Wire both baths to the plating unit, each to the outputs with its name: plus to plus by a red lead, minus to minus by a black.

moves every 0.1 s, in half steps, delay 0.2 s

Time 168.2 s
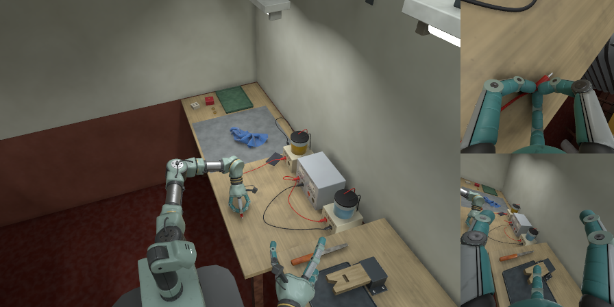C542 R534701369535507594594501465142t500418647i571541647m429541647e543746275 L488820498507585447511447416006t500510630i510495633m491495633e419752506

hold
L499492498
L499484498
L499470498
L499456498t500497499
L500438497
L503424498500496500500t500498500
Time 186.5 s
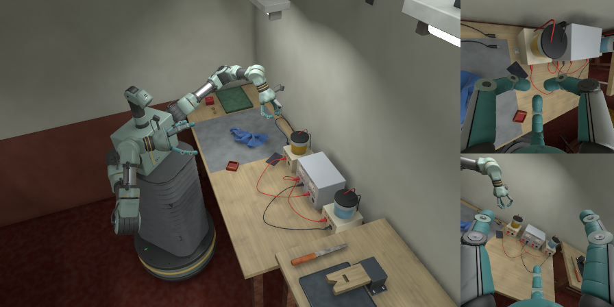C542 R443701508592507539539501408142t500418647i571541647m429541647e382746437 L540754601538585463560447440025t500520633i517490633m482490633e472728672

L532560554505534491500
L536568558507538489500
L538578564507540487500
L538584564507540487500
L537594563506538488500
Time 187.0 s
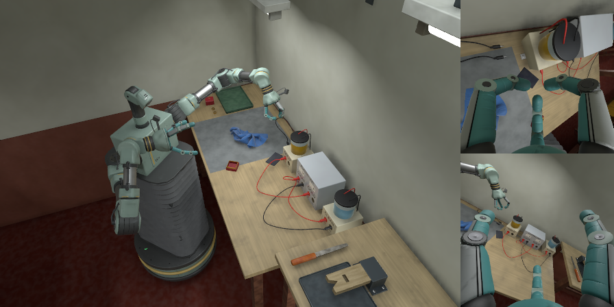C542 R443701508592507539539501408142t500418647i571541647m429541647e382747437 L547765611534584458542446427025t500520633i517490633m482490633e471735676

L534602560505534491500
L531610552505528491500
L526612546504522492500
L520610535502516493500
L515602529502512496500
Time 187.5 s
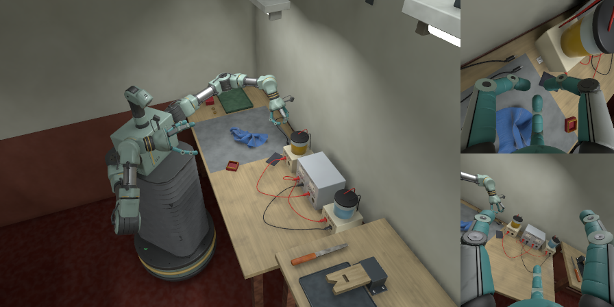C542 R444701508592507539539501408142t500418647i571541647m429541647e382747437 L554787623529584453519447417025t500520633i517490633m482490633e472744677

L510588523502508496500
L508570517500506497500
L504552512500504497500
L503534508e510508487
L501518504
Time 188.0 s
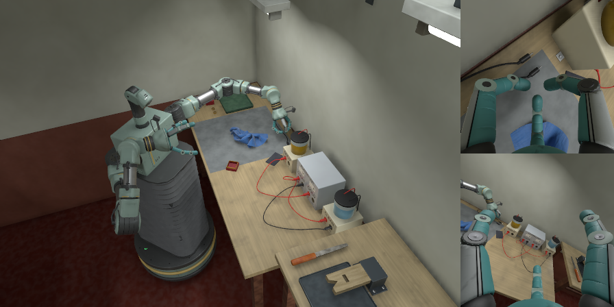C542 R444701508592507539539501408142t500418647i571541647m429541647e382747437 L557806628527583452511448416025t500520633i517490633m482490633e474750675

hold
hold
hold
hold
L503512488500502503500
L510528477499502508500
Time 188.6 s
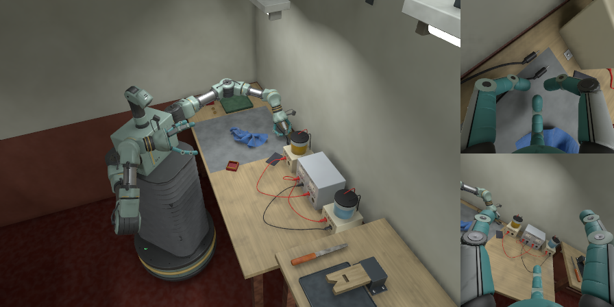C542 R443701508592507539539501408142t500418647i571541647m429541647e382747437 L558810629527583452511448415025t500520633i517490633m482490633e474750675

L515540468499502511500
L517544466499502511500
L512536473
L505524483t500495500i496503500m504502500
L498514491m505502500
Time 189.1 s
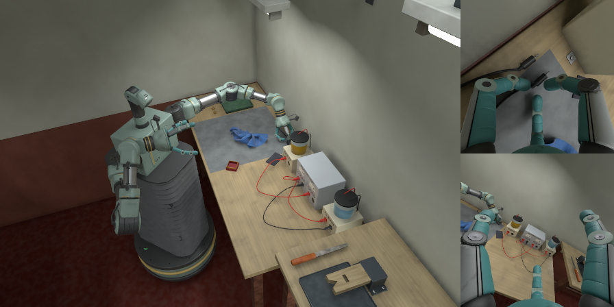C542 R444701508592507539539501408142t500418647i571541647m429541647e382747437 L561818624521584451513448416025t500520633i517490633m482490633e480753666

L496508498t500495500i495503500m505502500
Lt500496500i495503500m505503500
L499502498500500500500t500496500i495503500m504502500
Lt500496500i495503500m504502500
L499500498t500495500i495503499m505502500
